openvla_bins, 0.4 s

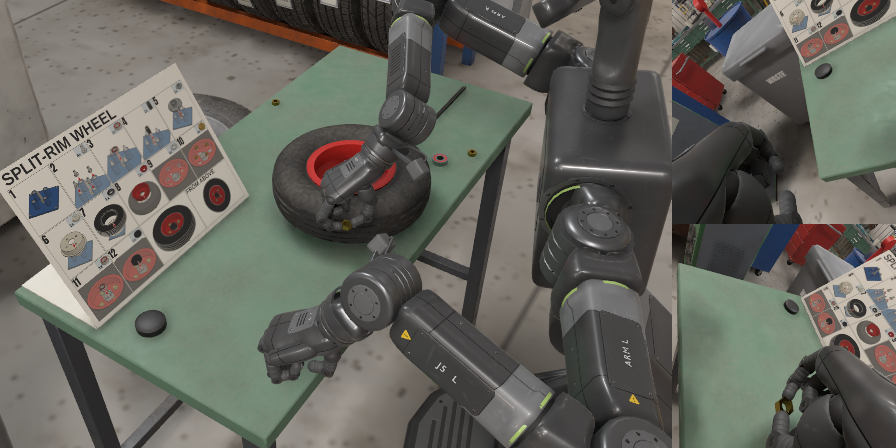R 17 7 1236, 0 76 65, -96 18 -22, 5, tips 18 33 106, 18 61 108, 7 45 65, -10 42 58, -22 41 52. L -47 194 945, 0 75 66, 97 16 -18, 9, tips 18 -30 106, 18 -65 108, 6 -43 74, -10 -40 66, -22 -39 59. Base. Camera 940, 0 -75 -66

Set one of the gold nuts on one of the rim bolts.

139 77 184 128 143 140 0 128 128 128 128 128 128 128 128 128 128 128 128 128 128 128 128 128 128 128 128 128 26 128 128 128 128 128 128 128 128 128 128 128 128 128 128 128 128 128 128
